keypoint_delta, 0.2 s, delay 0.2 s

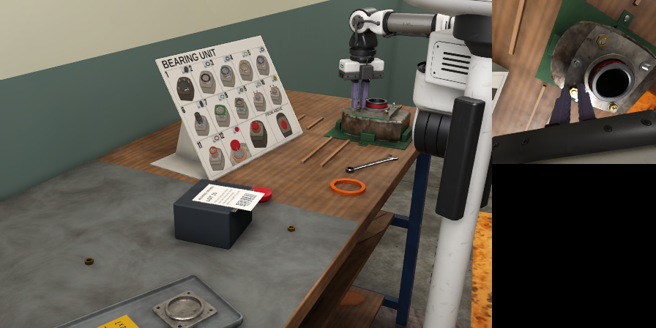R 313 415 1463, 0 100 -1, 98 0 19, 12. Base. Camera 1360, 0 38 93, 100 0 0

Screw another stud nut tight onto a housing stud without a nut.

R500501500511500525490500476 B500500500
